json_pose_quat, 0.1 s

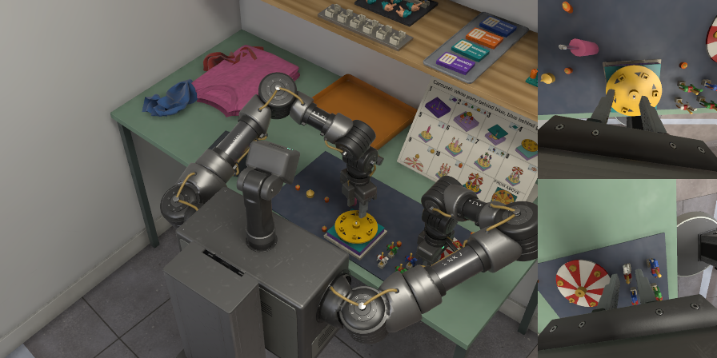R 462 -238 63, 0 0 -100, -100 8 0, 29. L 494 22 106, 0 0 -100, -35 -94 0, 44. Base. Camera -653 -635 1566, 53 46 -71, 61 -79 -5
{"right": {"position": [0.462, -0.238, 0.063], "rotation": [0.001, 0.678, -0.735, -0.001], "gripper": 0.029}, "left": {"position": [0.494, 0.022, 0.106], "rotation": [0.001, -0.984, 0.180, -0.002], "gripper": 0.044}, "base": [0.000, 0.000, 0.000]}

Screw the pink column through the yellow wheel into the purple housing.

{"right": {"position": [0.462, -0.238, 0.057]}, "left": {"position": [0.536, 0.053, 0.110], "rotation": [0.001, -1.000, -0.020, -0.001]}}
